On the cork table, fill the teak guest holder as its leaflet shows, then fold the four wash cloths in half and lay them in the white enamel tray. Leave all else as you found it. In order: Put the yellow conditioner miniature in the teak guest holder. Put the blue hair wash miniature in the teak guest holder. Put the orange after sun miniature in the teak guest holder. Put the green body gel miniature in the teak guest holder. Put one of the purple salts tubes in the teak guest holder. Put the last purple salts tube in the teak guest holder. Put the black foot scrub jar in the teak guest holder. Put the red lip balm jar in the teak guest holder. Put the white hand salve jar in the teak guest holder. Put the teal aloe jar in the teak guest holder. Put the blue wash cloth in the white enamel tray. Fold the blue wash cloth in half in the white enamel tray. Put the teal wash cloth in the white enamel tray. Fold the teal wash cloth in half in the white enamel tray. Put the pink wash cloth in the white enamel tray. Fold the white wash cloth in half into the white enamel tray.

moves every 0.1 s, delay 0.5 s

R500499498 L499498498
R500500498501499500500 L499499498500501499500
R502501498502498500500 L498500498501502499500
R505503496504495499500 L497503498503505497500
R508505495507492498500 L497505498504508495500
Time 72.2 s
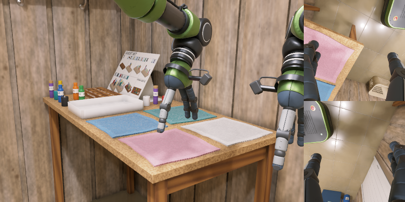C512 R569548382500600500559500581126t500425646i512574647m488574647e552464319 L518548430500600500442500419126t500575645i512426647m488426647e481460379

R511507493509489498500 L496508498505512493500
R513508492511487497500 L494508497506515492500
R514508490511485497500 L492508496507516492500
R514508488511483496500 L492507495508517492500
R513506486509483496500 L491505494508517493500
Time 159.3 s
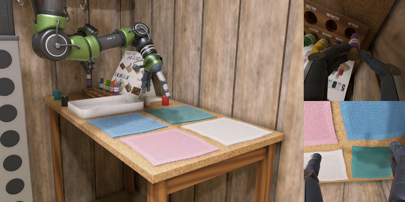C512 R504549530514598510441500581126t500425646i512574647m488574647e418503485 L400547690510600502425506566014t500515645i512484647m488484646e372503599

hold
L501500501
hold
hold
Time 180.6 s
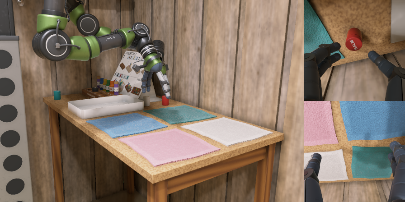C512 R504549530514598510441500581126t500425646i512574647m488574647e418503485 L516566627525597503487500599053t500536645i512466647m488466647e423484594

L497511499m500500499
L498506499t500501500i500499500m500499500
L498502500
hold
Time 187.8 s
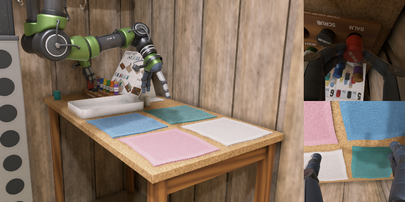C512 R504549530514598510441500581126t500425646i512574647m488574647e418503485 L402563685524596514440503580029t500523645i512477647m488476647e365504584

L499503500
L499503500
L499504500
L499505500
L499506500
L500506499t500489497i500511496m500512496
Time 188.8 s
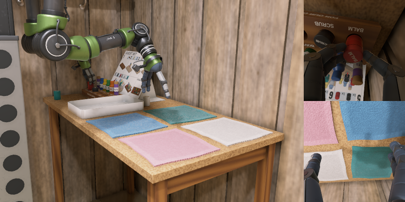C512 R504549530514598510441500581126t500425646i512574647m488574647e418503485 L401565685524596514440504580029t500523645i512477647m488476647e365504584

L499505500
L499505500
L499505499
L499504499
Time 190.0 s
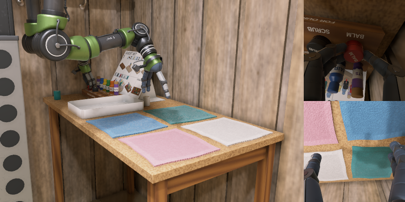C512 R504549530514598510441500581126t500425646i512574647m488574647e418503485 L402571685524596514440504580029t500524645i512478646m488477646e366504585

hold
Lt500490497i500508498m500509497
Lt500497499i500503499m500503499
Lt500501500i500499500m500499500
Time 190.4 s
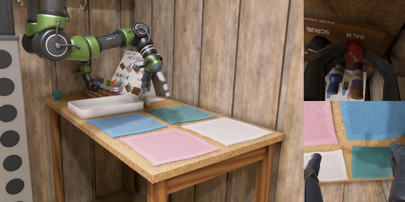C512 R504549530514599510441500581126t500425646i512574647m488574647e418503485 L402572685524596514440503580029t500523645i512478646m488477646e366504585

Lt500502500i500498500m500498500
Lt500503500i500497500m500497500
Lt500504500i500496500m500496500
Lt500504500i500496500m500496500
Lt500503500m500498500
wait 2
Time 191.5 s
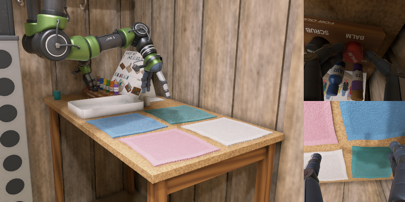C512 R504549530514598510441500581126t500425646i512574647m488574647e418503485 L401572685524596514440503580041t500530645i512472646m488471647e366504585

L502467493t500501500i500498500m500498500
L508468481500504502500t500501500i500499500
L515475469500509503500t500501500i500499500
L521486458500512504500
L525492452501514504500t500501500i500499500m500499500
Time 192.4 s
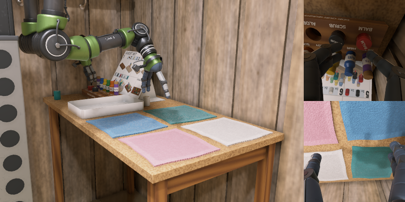C512 R504549530514599510441500581126t500425646i512574647m488574647e418503485 L405559678522597513445502583046t500532645i512469646m488469647e364504580

L528498450500514504500
L530499450499515504500t500501500
L533499452500516505500
L536499454499516505500
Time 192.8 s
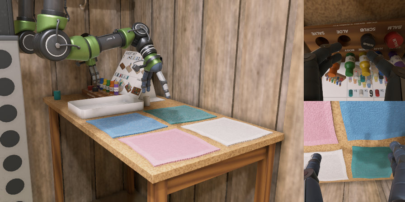C512 R504549530514599510441500581126t500425646i512574647m488574647e418503485 L414558662519598510458499591047t500533645i512468646m488468647e357503574

L540500458500517505500
L543500461499518505500i500499500m500499500
L546501465499520506500
L548501468499520506500
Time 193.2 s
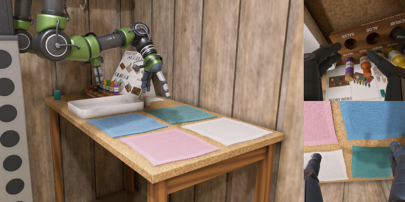C512 R504549530514598510441500581126t500425646i512574647m488574647e418503485 L426558642514599507477496597049t500534645i512468646m488468647e350502574

L549502472500520506500
L549502474500520506500t500501500
L549502478500520506500
L547503481500520506500
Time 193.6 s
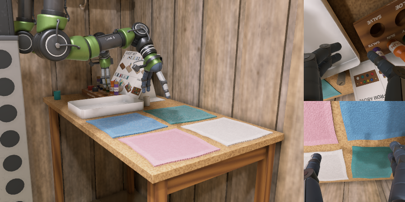C512 R504549530514598510441500581126t500425646i512574647m488574647e418503485 L441558628508600505498495600049t500534645i512467646m488467647e353503580

L543504487500519506500
L541505493500517505500
L543508503500513503500
L546510511500508502500
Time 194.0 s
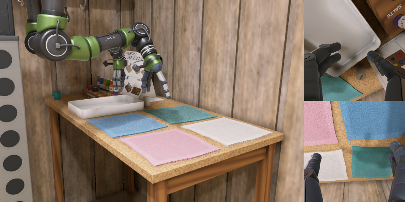C512 R504549530514599510441500581126t500425646i512574647m488574647e418503485 L457559619502600504521496598050t500534645i512467646m488467647e367504585

L541511518500505501500
L533510519500503500500
L520507516500503500500
L512504511
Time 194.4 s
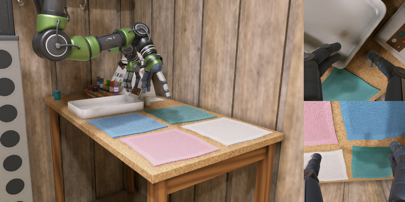C512 R504549530514598510441500581126t500425646i512574647m488574647e418503485 L475561614494600504545499589051t500535645i512467646m488467647e383503586

L505501506
hold
hold
hold
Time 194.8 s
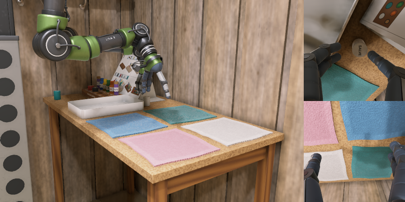C512 R504549530514599510441500581126t500425646i512574647m488574647e418503485 L489565620492600505551500586051t500535645i512467646m488467647e398498589

L499502500
L498505500m500501500
L498510500t500499500
L498514500
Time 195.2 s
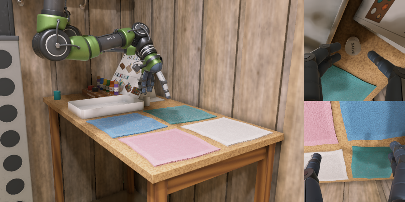C512 R504549530514598510441500581126t500425646i512574647m488574647e418503485 L492566623492600505552500585051t500535645i512467646m488467647e402496591

L499516499t500496500i500503500m500503500
L498515499t500499500i500500501m500501500
L499511500i500501500
L498507500m500499500
L499503500
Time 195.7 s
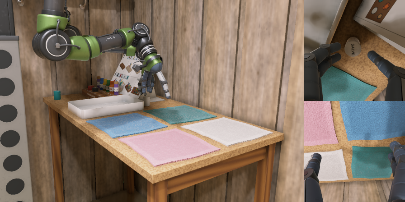C512 R504549530514599510441500581126t500425646i512574647m488574647e418503485 L491567623492600505552500585050t500535645i512467646m488467647e402496591

hold
hold
hold
Lt500495500i500505500m500505500
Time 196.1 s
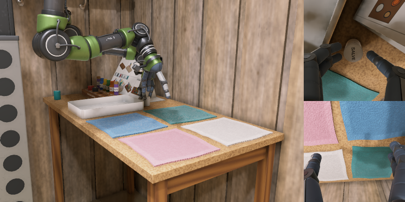C512 R504549530514598510441500581126t500425646i512574647m488574647e418503485 L491573623492600505552500585047t500533645i512468647m488469647e404496591

hold
Lt500495500m500505500
Lt500495500i500505500m500505500
Lt500495500i500504500m500505500
Lt500495500i500504500m500505500
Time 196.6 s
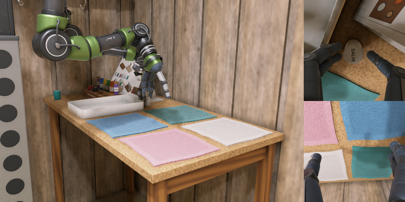C512 R504549530514598510441500581126t500425646i512574647m488574647e418503485 L491574623492600505552500585048t500533645i512468646m488468647e404496591

Lt500495500i500504500m500505500
Lt500501500i500505500m500500499
Lt500495499i500503500m500504499
Lt500490497i500506498m500508498
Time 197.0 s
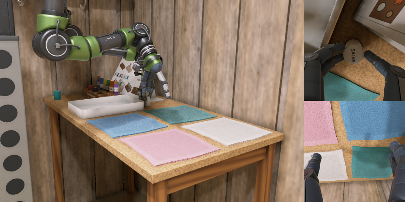C512 R504549530514598510441500581126t500425646i512574647m488574647e418503485 L491574623492600505552500585035t500527645i512474646m488474647e404496591

Lt500487496i500507498m500509498
Lt500490497i500506498m500507498
Lt500491497
hold
hold
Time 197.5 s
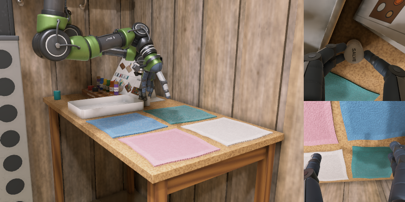C512 R504549530514598510441500581126t500425646i512574647m488574647e418503485 L491574623492600505552500585032t500525646i512477647m488476646e404496591

L499495500
L498489500i500507498m500509498
L498477499t500491497
L496467498i500508497
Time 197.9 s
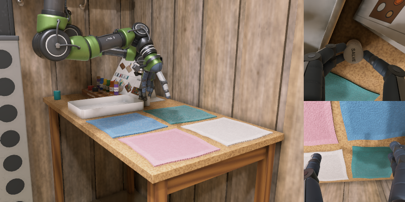C512 R504549530514598510441500581126t500425646i512574647m488574647e418503485 L491574623492600505552500585030t500523645i512477647m488476647e404496591

L490460495499498500500t500490497
L481461491499495500500t500488496i500509497m500510497
L469473486500489500500
L460485483500484500500
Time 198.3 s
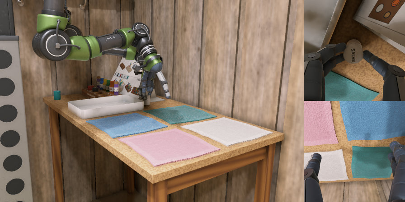C512 R504549530514599510441500581126t500425646i512574647m488574647e418503485 L491572623493600505552500585030t500523645i512477647m488476647e403496591

L453494483500481500500m500511497
L450498486499480500500
L452500494500479500500
L457500502500479500500
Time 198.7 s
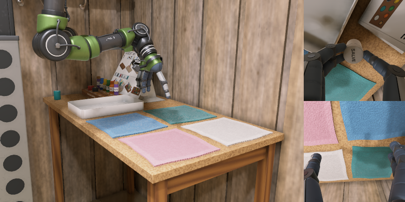C512 R504549530514599510441500581126t500425646i512574647m488574647e418503485 L487559620493600504549500587029t500523645i512477646m488477647e398498590

L464500510500479501500
L469500514499480501500
L472500518499480501500
L472500521500480500500
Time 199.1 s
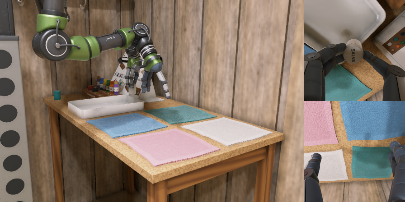C512 R504549530514598510441500581126t500425646i512574647m488574647e418503485 L471556614493600502528500596029t500523645i512477646m488477647e386502587

L472500524500479500500
L471500526500479500500
L471500527500479500500
L472500527500480500500
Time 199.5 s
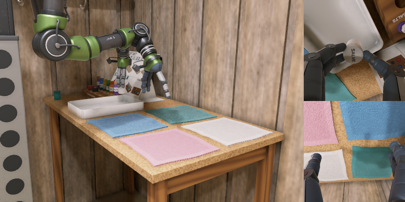C512 R504549530514598510441500581126t500425646i512574647m488574647e418503485 L458556617492600500502501600029t500523645i512477646m488477647e377503586

L472500527500480500500
L472501526500480501500
L474503525500481501500
L478505523500483500500
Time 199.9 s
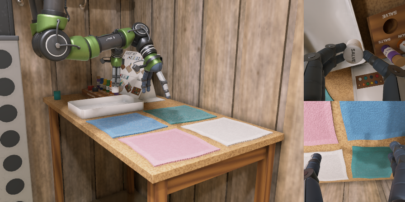C512 R504549530514598510441500581126t500425646i512574647m488574647e418503485 L449557625493600497480501598029t500523645i512477646m488477647e373504586

L482511522500489500500
L486515521
L491515516
L495511510
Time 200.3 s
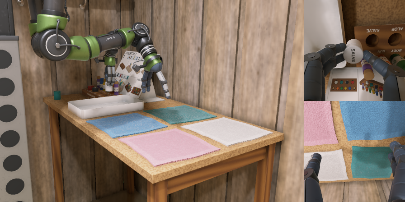C512 R504549530514598510441500581126t500425646i512574647m488574647e418503485 L438557635494600495453502588029t500523645i512477646m488477647e371504587

L497506504
hold
L499500500
hold
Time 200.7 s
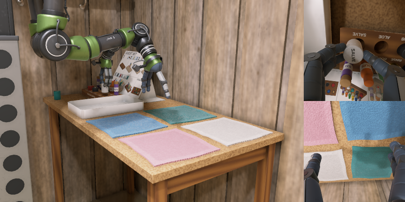C512 R504549530514598510441500581126t500425646i512574647m488574647e418503485 L432561643495600494442502581029t500523645i512477646m488477647e371504588

hold
hold
L500500500
L500502500
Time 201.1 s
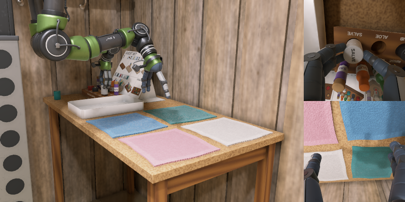C512 R504549530514598510441500581126t500425646i512574647m488574647e418503485 L431564645495600494442502581029t500523645i512477646m488477647e371504588

L500503499
L500504499
L500504499
L500505500
L499506500
L499506500
L499506499
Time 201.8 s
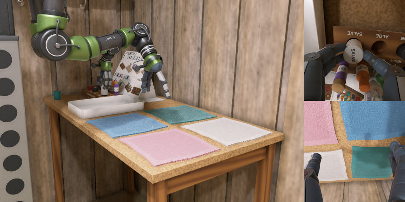C512 R504549530514598510441500581126t500425646i512574647m488574647e418503485 L431564645495600494442502581029t500523645i512477646m488477647e371504588

L499506499
L500506499
L500505500
L499505500t500489497i500510497
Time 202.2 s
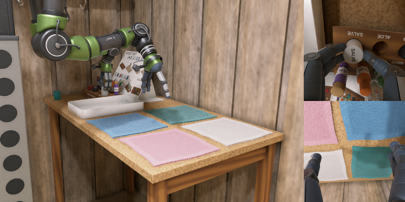C512 R504549530514598510441500581126t500425646i512574647m488574647e418503485 L431566645495600494442502581029t500523645i512477646m488477647e372504588

L499504500
L499503500
L499502499
L499502499
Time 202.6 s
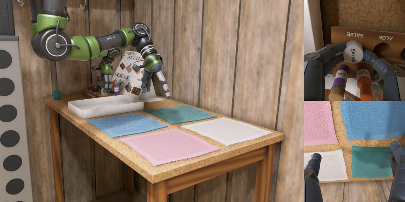C512 R504549530514598510441500581126t500425646i512574647m488574647e418503485 L431569645494600494442502581029t500523645i512477646m488477647e372504588

hold
L500501500
L500501500
hold
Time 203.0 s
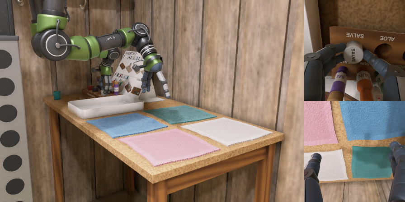C512 R504549530514598510441500581126t500425646i512574647m488574647e418503485 L431571645495600494442502581029t500523645i512477646m488477647e372504588

L499501500
hold
hold
L500499500
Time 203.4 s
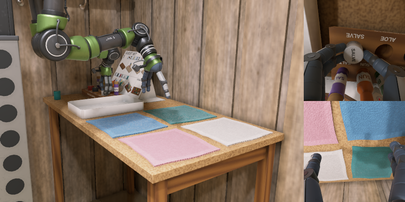C512 R504549530514598510441500581126t500425646i512574647m488574647e418503485 L431572645495600494442502581029t500523645i512477646m488477647e372504588

hold
hold
hold
hold
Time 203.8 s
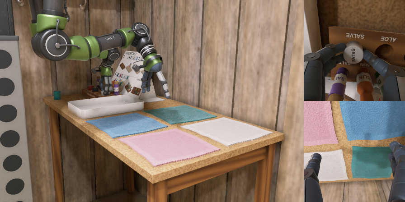C512 R504549530514598510441500581126t500425646i512574647m488574647e418503485 L431572645495600494442502581029t500523645i512477646m488477647e372504589

hold
L499500500t500494499i500505499m500506499
Lt500499500i500501500m500501500
Lt500501500i500498500m500498500
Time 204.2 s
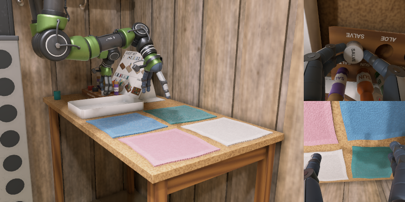C512 R504549530514599510441500581126t500425646i512574647m488574647e418503485 L431572645494600494442502581029t500523645i512477646m488477647e372504589

Lt500503500i500497500m500497500
Lt500504500i500496500m500496500
Lt500505500i500495500m500495500
Lt500504500
Lt500503500i500498500
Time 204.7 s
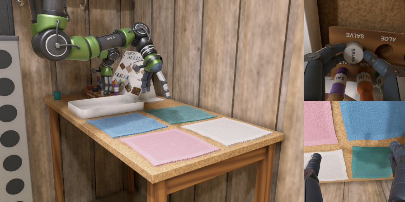C512 R504549530514598510441500581126t500425646i512574647m488574647e418503485 L431572645495600494442502581030t500524645i512477646m488476647e372504589

hold
hold
hold
hold
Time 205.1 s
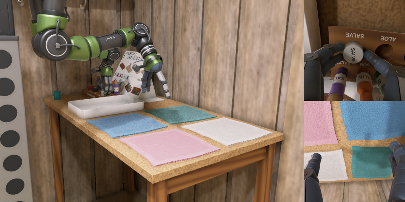C512 R504549530514599510441500581126t500425646i512574647m488574647e418503485 L431572645495600494442502581038t500528645i512472646m488472647e372504589

L499495499
L498488499t500501500i500499500m500499500
L495476499
L490468501500499500500t500502500i500498500m500498500
L475472506500496500500i500498500
L460481511500493501500t500503500i500497500m500498500
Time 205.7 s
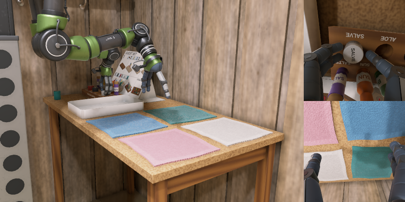C512 R504549530514598510441500581126t500425646i512574647m488574647e418503485 L431572645495600494442502581043t500531645i512470646m488470647e372504589

L449491515500491501500t500502500i500498500
L445497516500490501500t500502500i500498500m500498500
L444500517501490501500
L444501516501490501500t500502500i500498500m500498500
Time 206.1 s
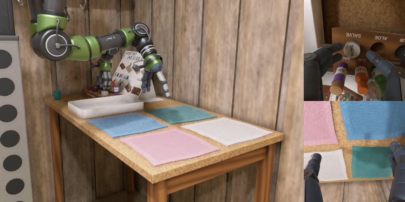C512 R504549530514599510441500581126t500425646i512574647m488574647e418503485 L430565645495600494442502581045t500532645i512470646m488469647e370504588

L444502514501490501500
L443503510501490501500
L443505506501492501500
L443506503501495501500
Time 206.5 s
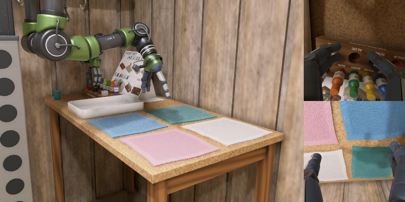C512 R504549530514598510441500581126t500425646i512574647m488574647e418503485 L411560650495600493433502574050t500534645i512467646m488467647e364504583

L442508499500496501500
L444508496500497501500
L451507494501497501500
L460506494501498501500
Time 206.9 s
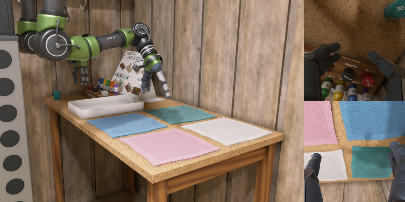C512 R504549530514599510441500581126t500425646i512574647m488574647e418503485 L391561655495600493424501565053t500536645i512466646m488466647e360504576

L472505496
L482503498500499501500
L491502499
L496500499
